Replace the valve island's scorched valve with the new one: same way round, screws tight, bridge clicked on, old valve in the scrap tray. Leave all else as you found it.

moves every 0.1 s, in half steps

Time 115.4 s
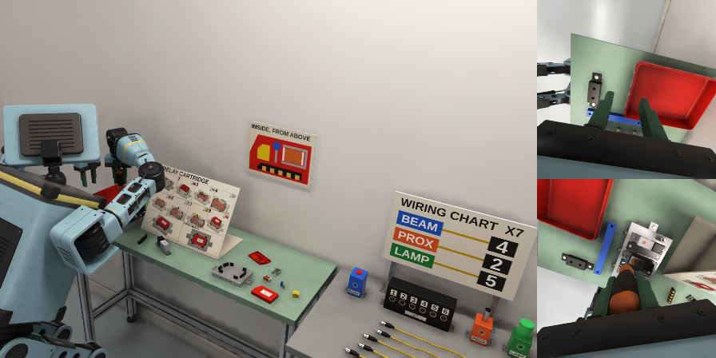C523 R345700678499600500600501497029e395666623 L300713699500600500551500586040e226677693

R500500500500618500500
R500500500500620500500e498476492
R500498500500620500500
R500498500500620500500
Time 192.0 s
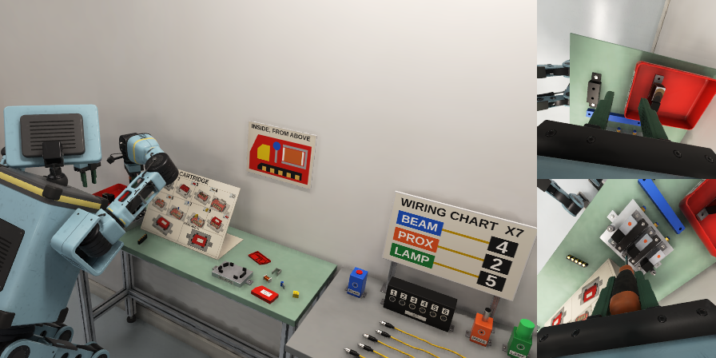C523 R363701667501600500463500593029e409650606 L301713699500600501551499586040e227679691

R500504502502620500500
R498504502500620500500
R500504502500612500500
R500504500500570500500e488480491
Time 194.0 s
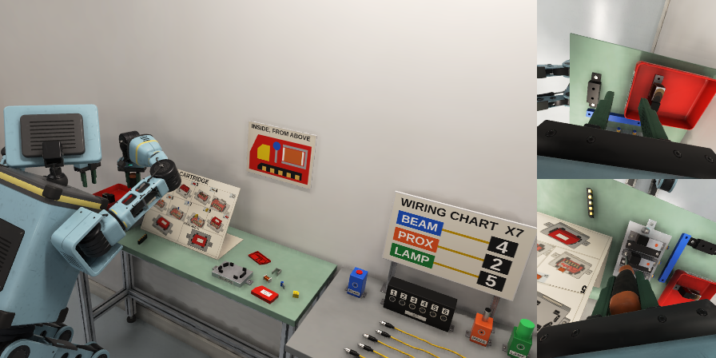C523 R363699668501600502401501486029e412657609 L301713699500600501551499586040e227679691

R500500502500382500500
R500502500500380498500
R500500498500380498500
R500498500500380500500e500514508
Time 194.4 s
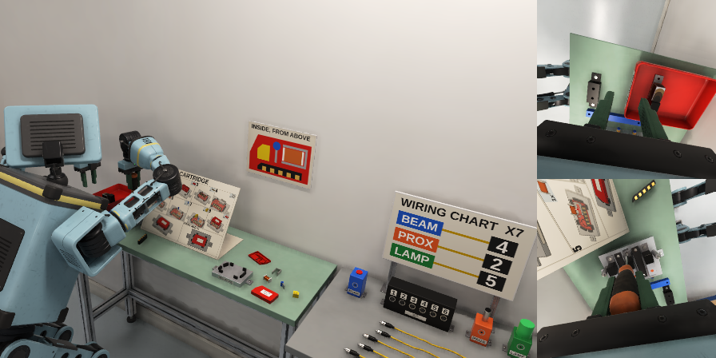C523 R363699668500600502449501414029e413663611 L301713699500600501551499586040e227679691

R500500500500382500500
R500500500500382498500
R500500500500382498500
R500498500500380498500
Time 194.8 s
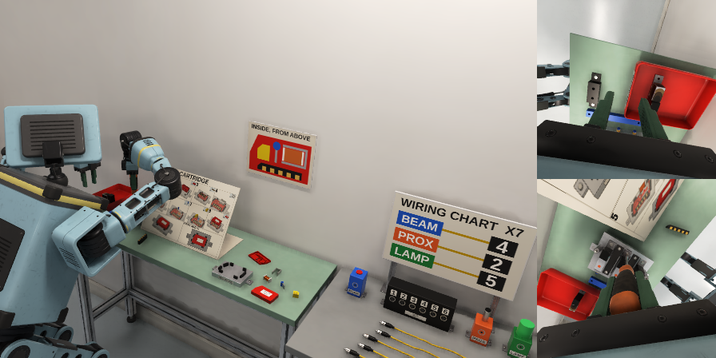C523 R363699668499600501545501410029e413667613 L301713699500600501551499586040e227679691

R500500500500380498500
R500500500500380498500
R500500500498380500500e498508504
R500500500498380500500
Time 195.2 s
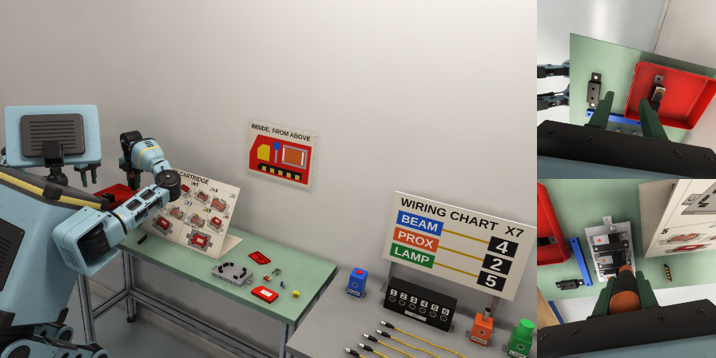C523 R363699668499600500595501468029e413670614 L301713699500600501551499586040e227679691

R500498500500382498500
R500506500502416498500
R500518500500464500500e504524504
R502516500500526500500e504518502
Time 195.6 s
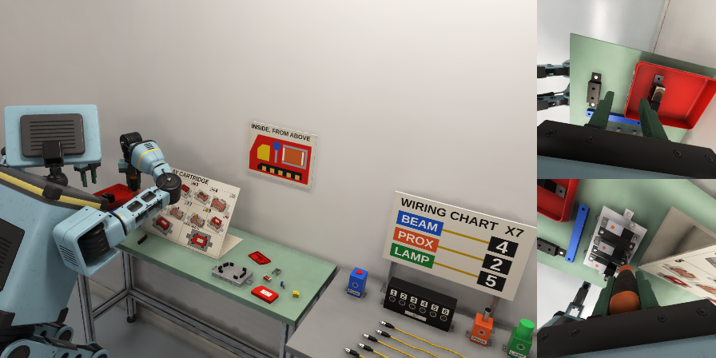C523 R363701668500600500599500514029e412673616 L301713699500600501551499586040e227679691

R500508500500582500500
R500504500500612500500
R500504500500622502500
R500504500500622502500
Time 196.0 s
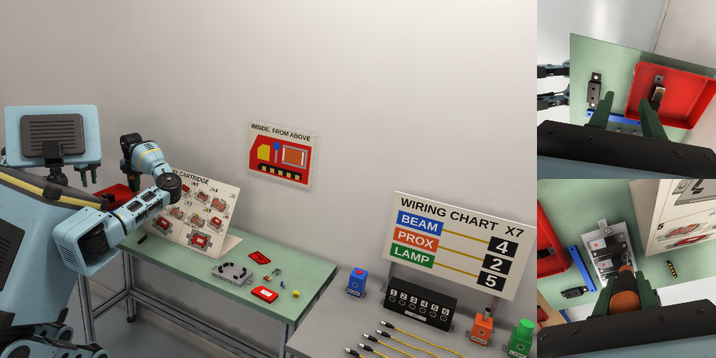C523 R363701668500600500578501437029e413673615 L301713699500600501551499586040e227679691

R498502502500620502500
R498502502500620502500
R498502502502620502500e505482490
R498502500502620502500
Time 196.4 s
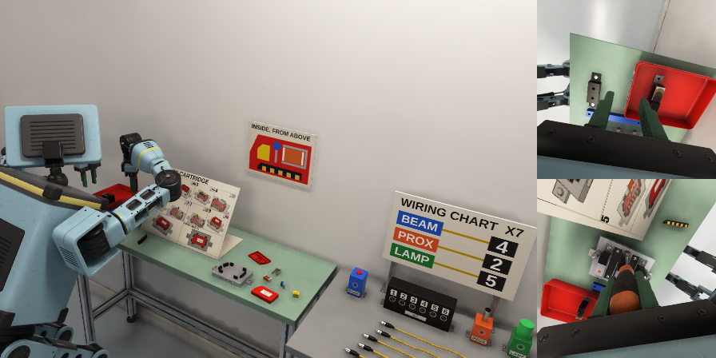C523 R363701667500600500500500400029e413669614 L301713699500600501551499586040e227679691

R498502502502620502500
R498502502502620502500
R498502502502620502500
R498502502502618502500e503482490
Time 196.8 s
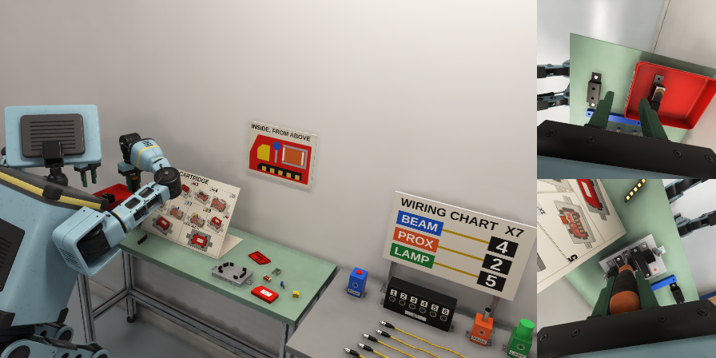C523 R363701667501600501416501446029e413665612 L301713699500600501551499586040e227679691

R500502502502618502500
R500502502502622502500
R498502502502620502500
R498502502502618500500e497476490
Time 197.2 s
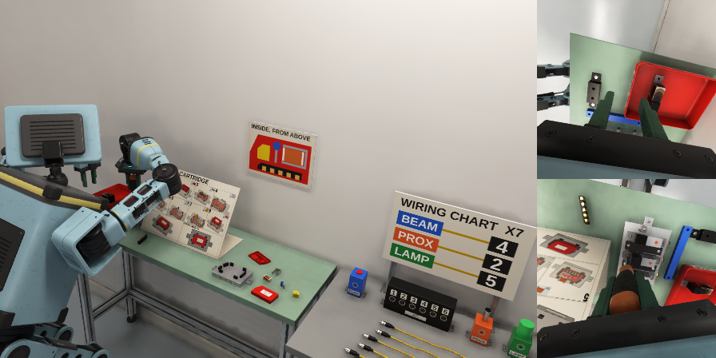C523 R363701667501600500402501522029e413662611 L301713699500600501551499586040e227679691

R498502502502620500500
R500502502502620500500
R500502502502620500500
R500504500502618502500e495474490
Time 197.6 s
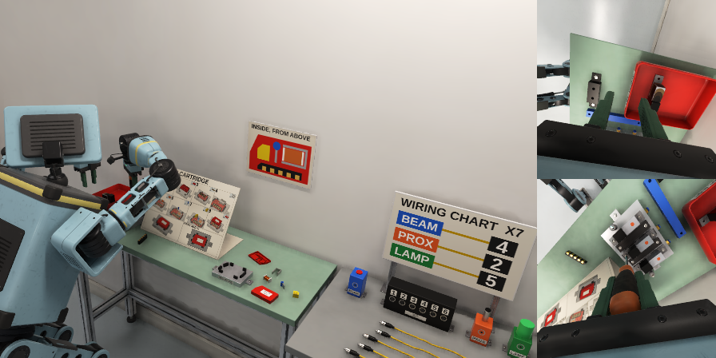C523 R363701667501600500456500590029e411657609 L301713699500600501551499586040e227679691

R500504500502620500500
R500504500502620500500
R500504502500618500500
R500504502500584500500
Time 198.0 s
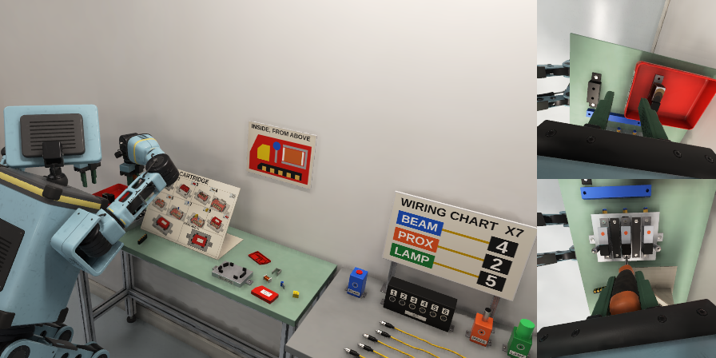C523 R363701667501600500544500590029e409650607 L301713699500600501551499586040e227679691

R500502500500536500500
hold
hold
R500492500
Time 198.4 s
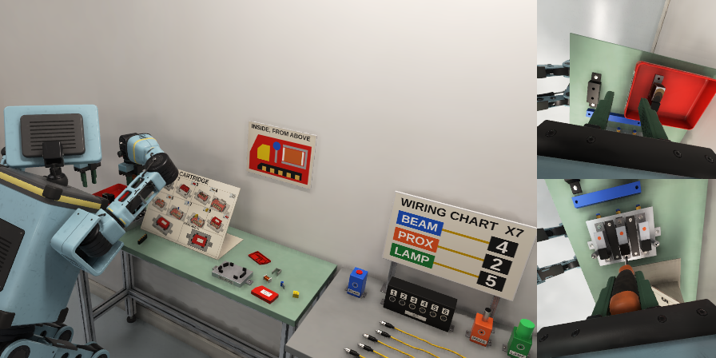C523 R363701667501600500547500588029e409650607 L301713699500600501551499586040e227679691

R500484500500492500500
R500484500500450500500
R500494500500404500500
R502498500500384500500e510522509
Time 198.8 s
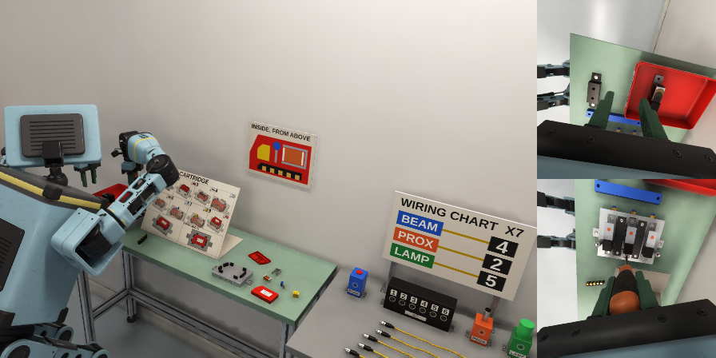C523 R363699667500600500491500600029e410653608 L301713699500600501551499586040e227679691

R500500500500382500500
R500498500500380498500
R500500500500380498500
R500500500500382500500
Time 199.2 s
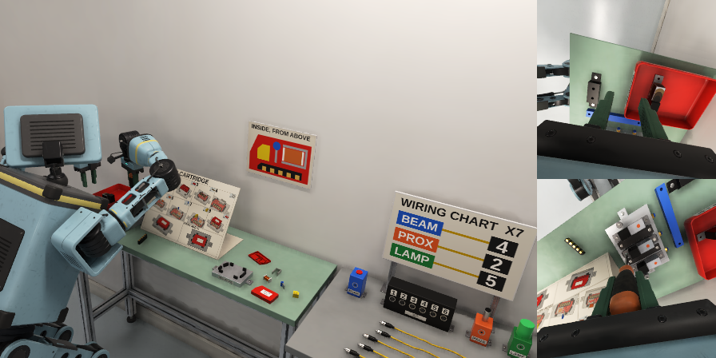C523 R363699667501600501423500564029e411657609 L301713699500600501551499586040e227679691

R500500500500380500500
R500500500500380500500e504518506
R498500500500382498500
R500500500502382498500
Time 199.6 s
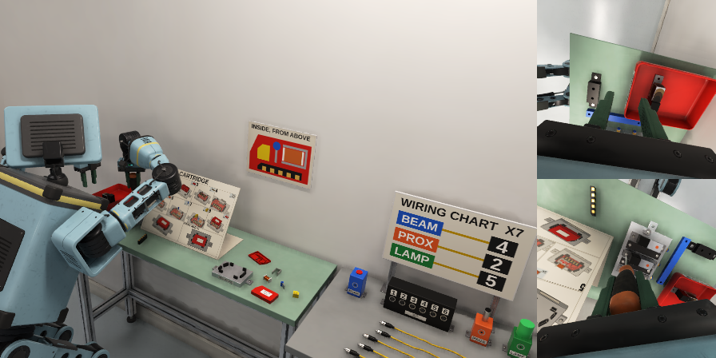C523 R363699667501600501402501480029e412661611 L301713699500600501551499586040e227679691

R500498500500378500500
R500500500500382500500
R500500500500380500500
R500500500500380498500
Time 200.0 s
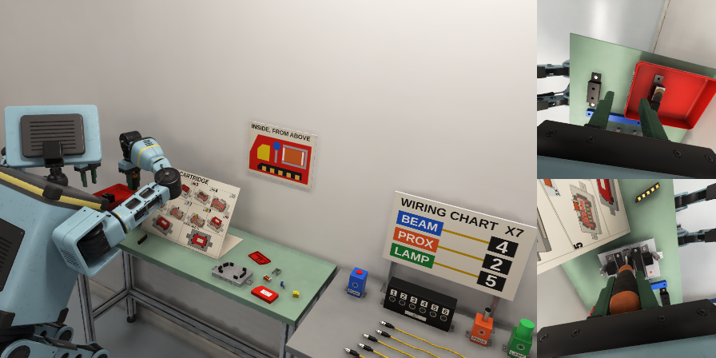C523 R363699668499600502454501411029e413667613 L301713699500600501551499586040e227679691

R500500500500382498500e498514508
R500500500500380498500
R500498500500380500500
R500500500500380500500
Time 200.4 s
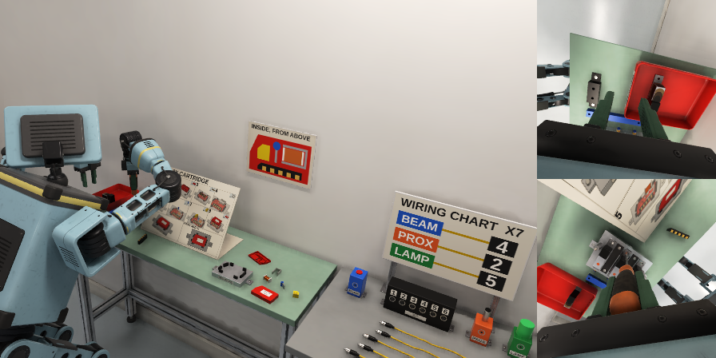C523 R363699668499600501541501409029e413670614 L301713699500600501551499586040e227679691

R500500500500380498500
R500500500500382498500e498508504
R500498500500382498500
R500498498500382498500
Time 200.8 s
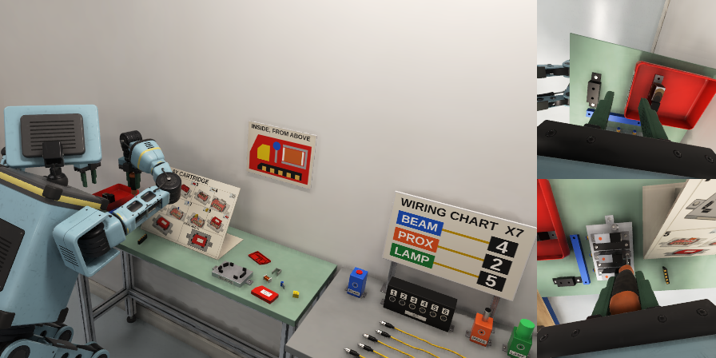C523 R363699668500600501597500475029e412673616 L301713699500600501551499586040e227679691

R500502500500388500500
R500512500498430500500e502508500
R500520500500482498500e506490492
R500514500500546498500e509472485
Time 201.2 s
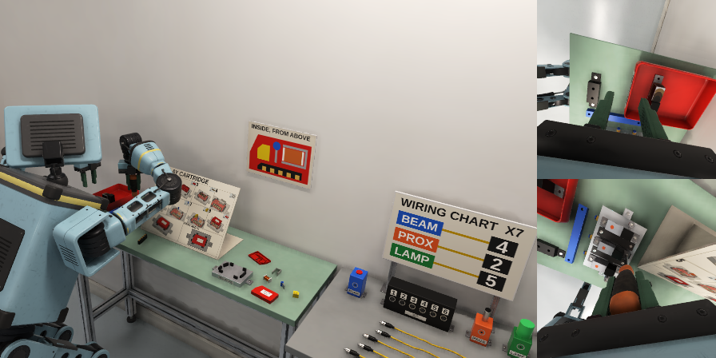C523 R363701667500600500599499511029e413673616 L301713699500600501551499586040e227679691

R500504500500594502500e507468484
R500504500500616502500
R500506500500618502500
R498506500500620502500
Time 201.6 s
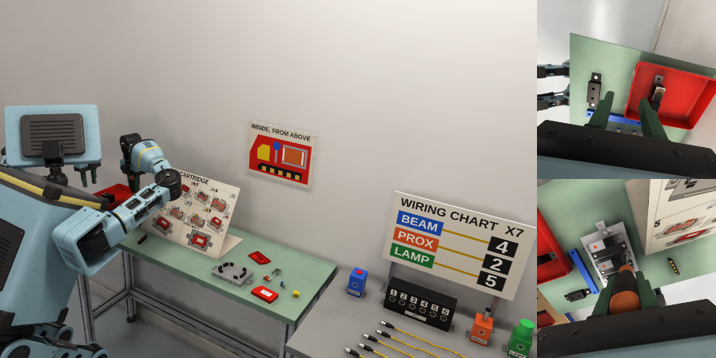C523 R363701667500600501574501433029e413668613 L301713699500600501551499586040e227679691

R498504502500620502500
R498504502500620502500e501478490
R498504502500620502500
R498504500502620502500
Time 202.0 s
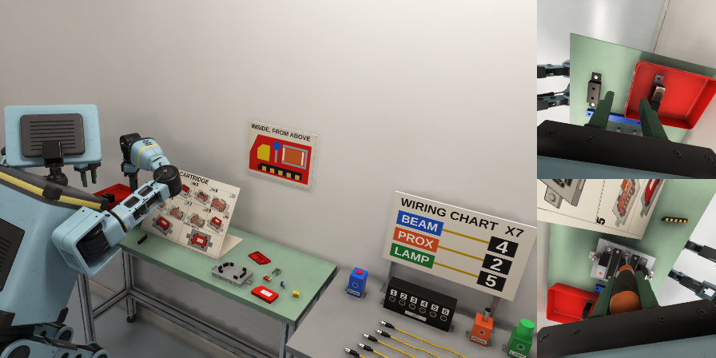C523 R363701667500600501493501400029e413664612 L301713699500600501551499586040e227679691

R498504500502620502500
R500504502502620502500
R500504502502620502500e497476490
R498504502502620502500
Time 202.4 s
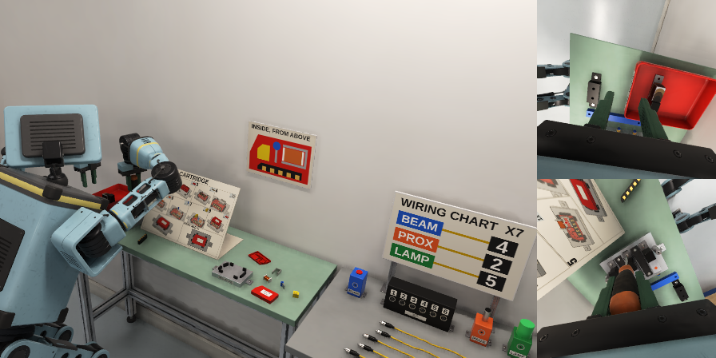C523 R363701667500600501417501444029e413659610 L301713699500600501551499586040e227679691

R498504502502620502500
R500504502502620502500
R500504502502620502500e493472490
R500504502502620502500
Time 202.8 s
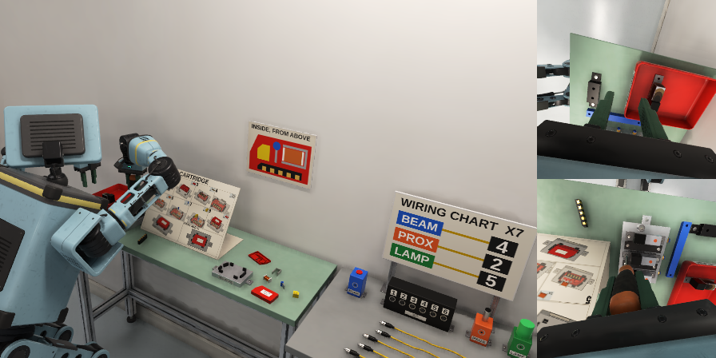C523 R363701667500600501404500528029e411654608 L301713699500600501551499586040e227679691

R498504502502622500500
R498504504500622500500
R500504504500612500500e485472491
R500504502502572500500
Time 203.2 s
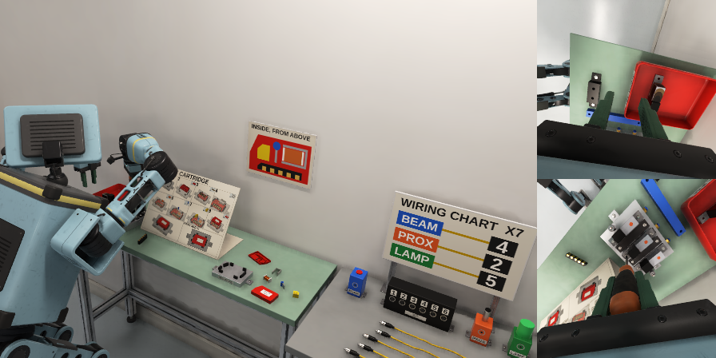C523 R363701667501600500455500589029e408648606 L301713699500600501551499586040e227679691

R500504500502530500500
hold
R502504502
R502504502500510502500
